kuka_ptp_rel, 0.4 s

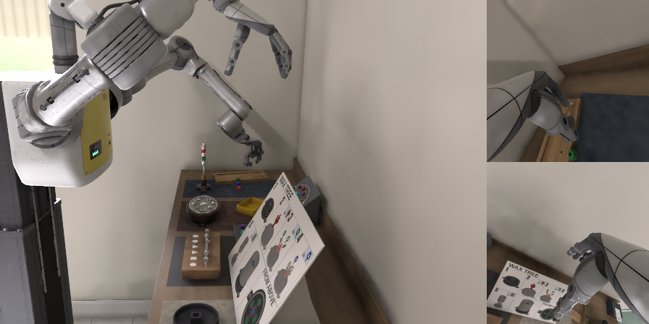R joints 105 64 -53 97 -94 101 -125, 557 -152 1358, 0 0 -100, 100 0 0, 104, tips 9 -10 133, 25 112 135, 7 113 135, -11 113 131. L joints 88 90 -121 102 -137 49 -70, 537 594 894, 8 8 -99, -64 -76 -11, 11, tips 16 -31 122, 18 -71 124, 7 -47 80, -11 -43 71. Torso joints 742. Base. Camera 585 -1156 1468, -5 95 -31, 100 6 2

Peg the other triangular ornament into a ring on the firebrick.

R: PTP_REL {A1 -0.01, A2 0.08, A3 0.04, A4 0.08, A5 0.04, A6 0.00, A7 0.01}
L: PTP_REL {A1 -6.88, A2 -4.44, A3 0.22, A4 -12.81, A5 2.10, A6 -7.26, A7 -0.02}
L: GRIP(11.6)
